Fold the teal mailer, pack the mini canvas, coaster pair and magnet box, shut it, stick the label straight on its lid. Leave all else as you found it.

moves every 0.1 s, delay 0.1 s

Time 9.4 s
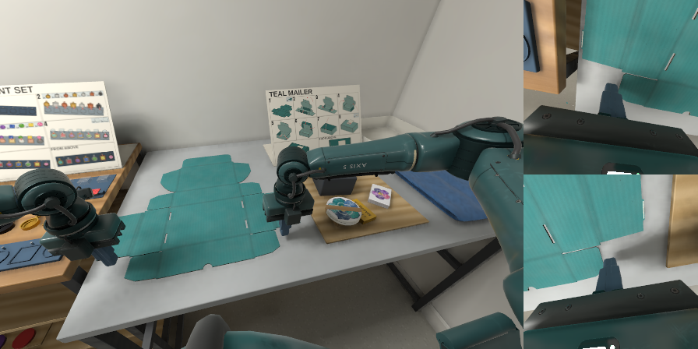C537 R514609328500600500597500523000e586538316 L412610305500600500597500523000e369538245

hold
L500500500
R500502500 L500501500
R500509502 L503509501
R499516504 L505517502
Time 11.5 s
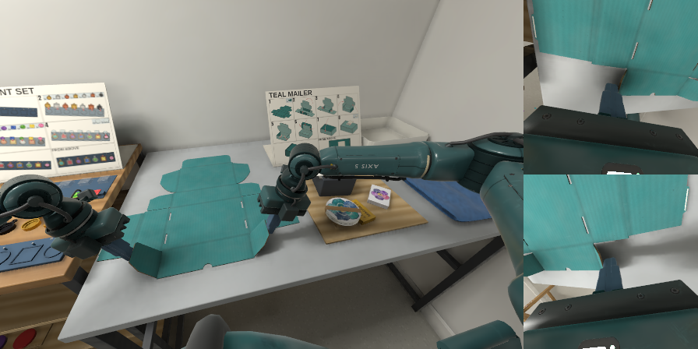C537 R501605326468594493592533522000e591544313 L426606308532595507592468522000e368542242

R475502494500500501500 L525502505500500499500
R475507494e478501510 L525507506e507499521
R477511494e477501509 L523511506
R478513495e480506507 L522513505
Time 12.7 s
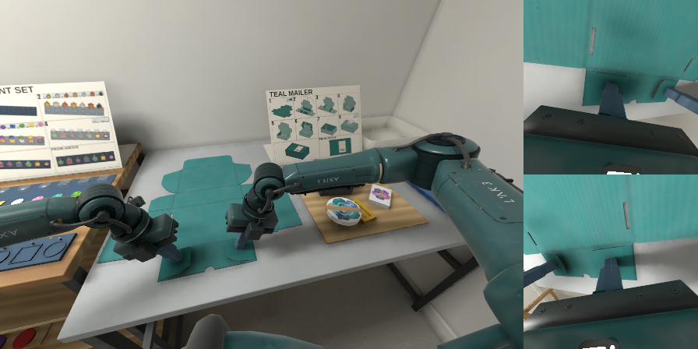C537 R485612318467594493591534522000e577547319 L449614310532594508592467522000e375543258

R536473510 L464473492
R543484514500500499500 L455484493500500500500
R544494524501500497500 L451493502499500503500
R540498533501500493500 L450498512498500506500
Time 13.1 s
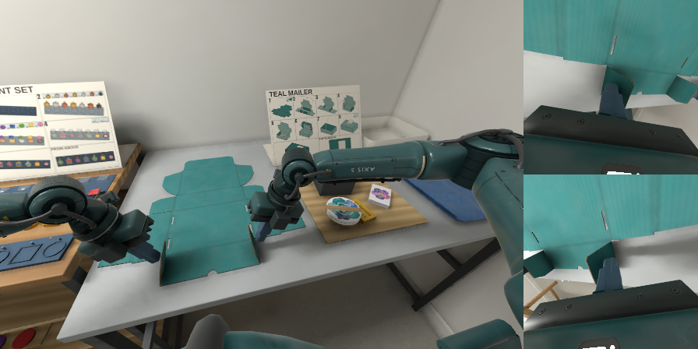C537 R500603321467594492591534522000e592543313 L436604306533594508592466522000e369541245

R537501539502500489500 L450500519497500510500e501494502
R536502541503500487500 L450501521497500513500e504491510
R535502541503500486500e495490503 L451501522497500515500
R534503540503500485500 L452503522497500515500
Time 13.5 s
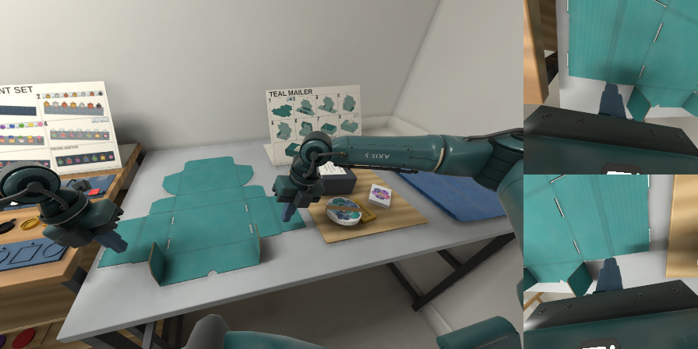C537 R516602336479598495595521523000e596540310 L415604312521598505595479523000e369538244

R532511538504500486500 L454511521497500513500
R528519533503500489500 L460519517498500510500
R518515520502500494500 L476515510499500507500
R506506507 L492506504
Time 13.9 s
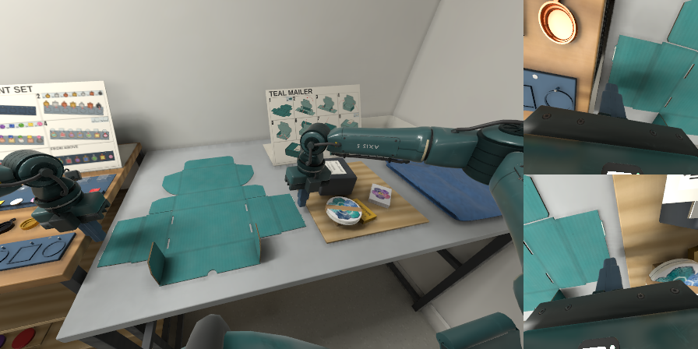C537 R529606353498600499597502524000e592539313 L395608320503600500597497523000e371538250

hold
L500500500
R499501500 L500502500500500501500
R498509501 L498510501499500505500
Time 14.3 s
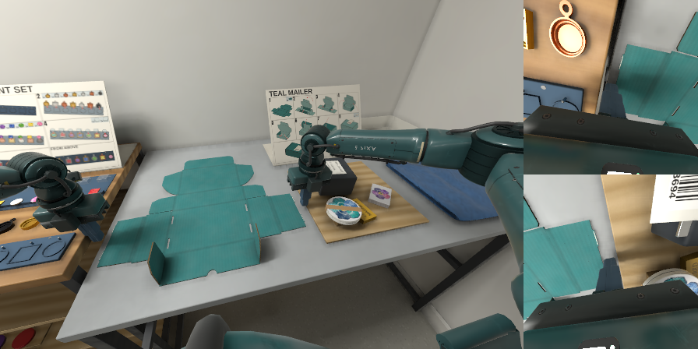C537 R531608354500600500597500524000e592540313 L393609321500600500597500523000e372538251

R498518502 L496519501498499510500
R499518502 L497519501498499508500
R499512500 L500512501499500502500
R494505498 L504505501501500495500
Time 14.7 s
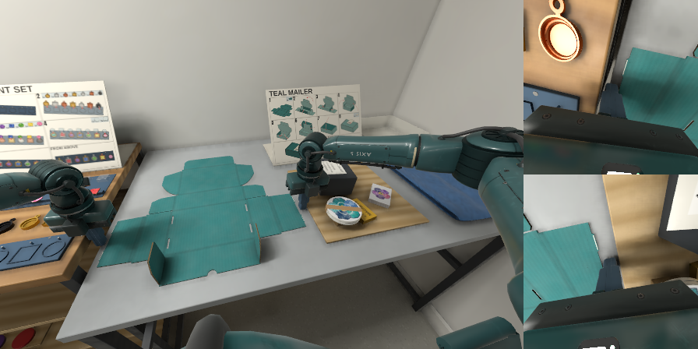C537 R530613355500600500597500524000e591542314 L392615321490599497597510524000e373539255

R490504497 L508505502502500490500
R489501497 L509501502502500491500
R493497498 L507497502
R497493499 L504493501
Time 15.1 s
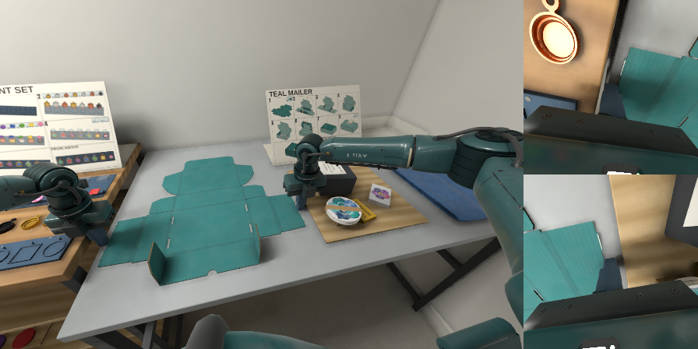C537 R528613355500600500597499524000e589542315 L393616322499600499597501524000e373541253

R495488499 L506488501
R491481498 L509481502
R486474497 L514474504
R480473495 L520473505
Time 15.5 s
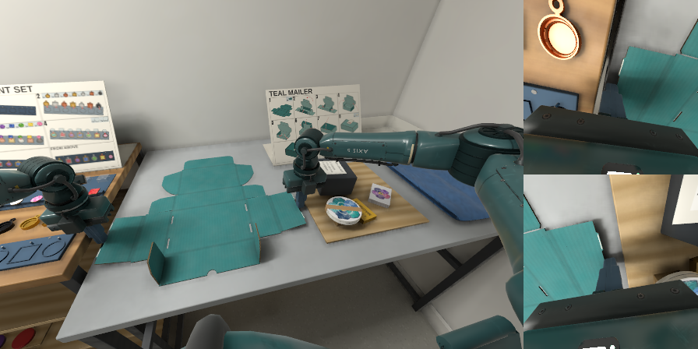C537 R528609354501600500597499523000e589540315 L394611322498600499597502524000e372539253

R475476494e486486506 L525476506501501498500
R470482493 L529482507
R468488493 L532488507
R468495493 L533495508
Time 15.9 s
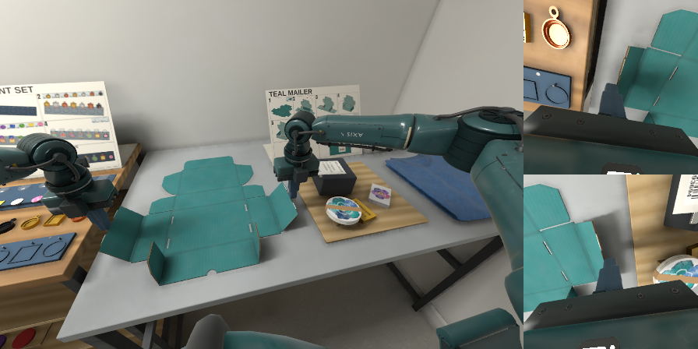C537 R519598353501600501597499523000e584535317 L402600325499600500597501524000e374535256

R472497494 L529500507e510497516
R495501498 L506504501e502498503
R519504504 L481507496e493501489
R531510507 L469513493
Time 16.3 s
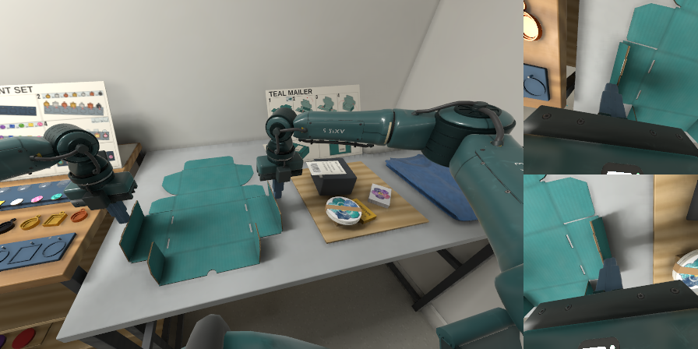C537 R511596350500600501597500524000e578534319 L411598326500600500597500523000e377533260

R530514507 L469519493
R529516507 L471520493
R526511509 L474515496
R510498516 L484499510
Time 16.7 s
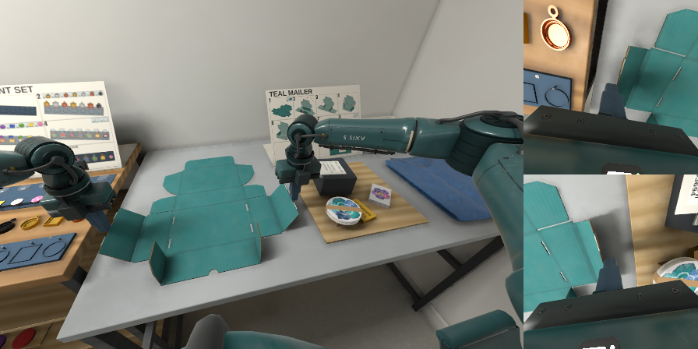C537 R524602353500600500597500524000e588537315 L398604323500600500597500523000e373536253

R492487525 L496487526
R479487532 L505487538
R474495533 L509494541
R470503531 L513502541
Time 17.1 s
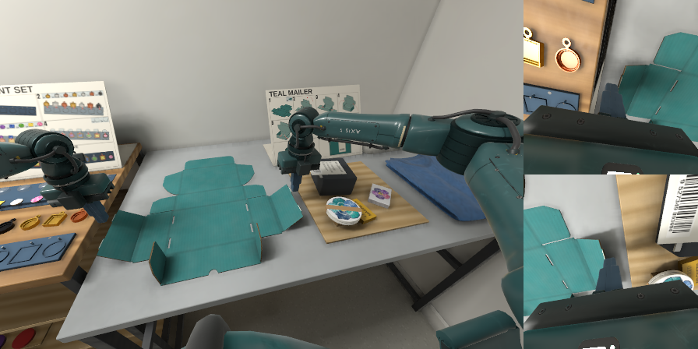C537 R522599363499600500597501524000e582537318 L395601332500600500597500523000e377536260

R469510527 L515509538
R470520520 L518520531
R473527512 L519527523
R484520505 L512520512
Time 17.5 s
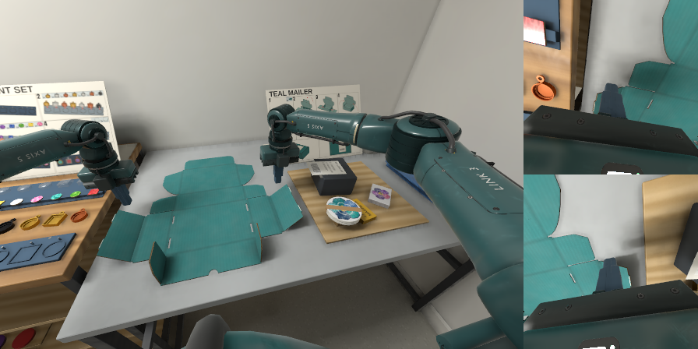C537 R509603374499600499597501524000e563540322 L401605348500600500597500523000e389539275

L504507504
hold
hold
R499510501 L502510501
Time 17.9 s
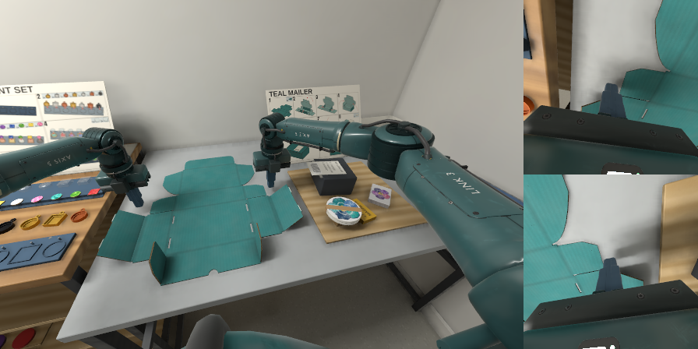C537 R505607376499600500597501524000e558543323 L404610351500600500597500523000e392542278

R499518501 L505519501
R498518500 L505519501
R497511500 L504512501
R493505498 L508506502
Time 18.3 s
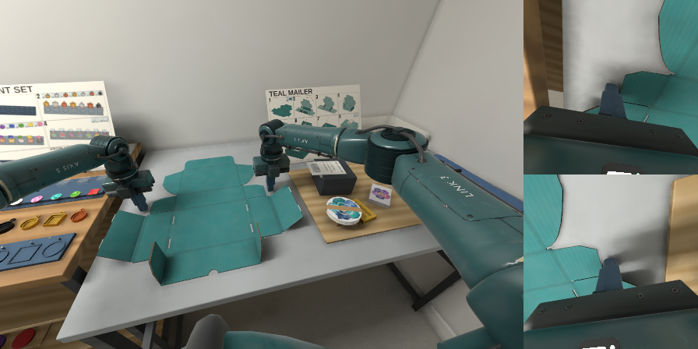C537 R505613376499600500597501524000e557546323 L406616352500600500597500523000e393545279

R489503497 L512504503
R490500498 L512501502
R495496499 L506497501
R494493499499500503500 L506493501501500496500
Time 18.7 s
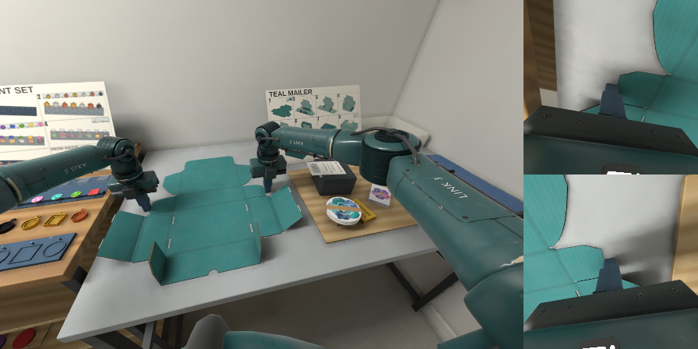C537 R503613375500600500597500523000e555546323 L408616352499600500597501524000e395545280

R493490498498500507500 L507489501502500492500e495496498
R491488498497499513500 L509487502503501487500e492498494
R489486497496499517500e518499499 L511486503504501483500e491501492
R485484496496500519500 L516485503504501481500
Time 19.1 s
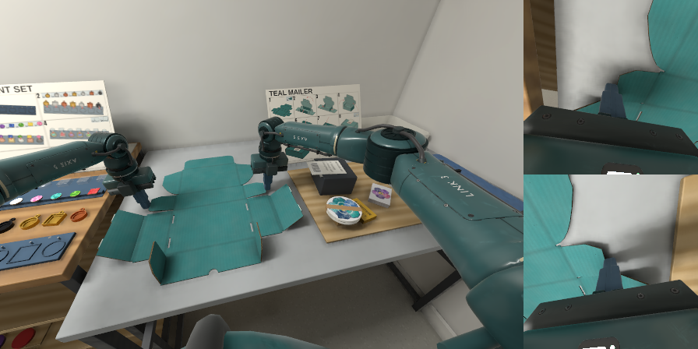C537 R502609375492600498597508523000e558545323 L408612352507600502597492524000e392543278

R479484495496500519500 L521485504504501482500
R473489493497499514500 L527489506503501486500
R468494492498499509500 L532494507502501491500
R472497494 L528497507501500496500
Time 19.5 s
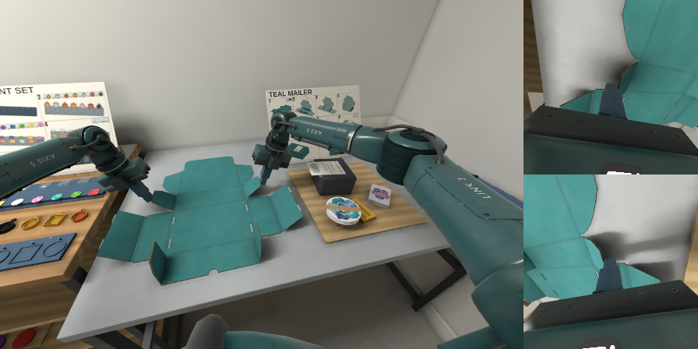C537 R496603374470595493592531523000e563546323 L415606354530595507592469523000e390545276

R474498494 L527498505
R475503494 L525503505
R474508494 L525508506
R476512495 L523512506
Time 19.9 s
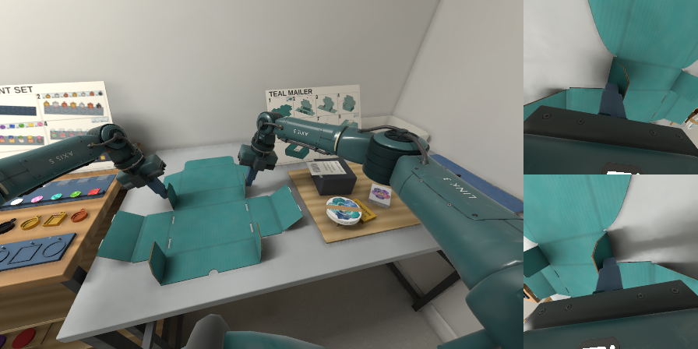C537 R485603371467594492591534522000e557547323 L426605357533594508591466522000e393545279

R478514495 L522515505
R481517495 L519517504
R484518496 L516517504
R491512498 L509512502
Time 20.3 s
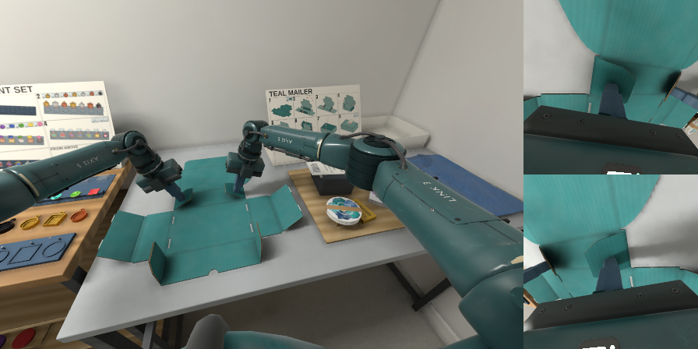C537 R475609369467594492591534522000e549550322 L435611359533594508591466522000e398548282

R499502500 L501502501
R511487502 L489487498
R525472506 L475472494
R540472510 L460471490
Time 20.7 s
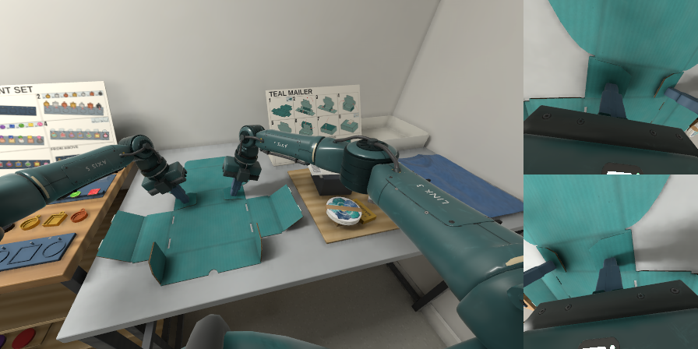C537 R475609368467594492591534522000e548550322 L436612359533594508591466522000e399549283

R544481508 L456483489500499500510
R528474493 L470488494498491501500e486489489
R506462473 L488485498496482502522
R489470454503500498500 L498484500495477503500
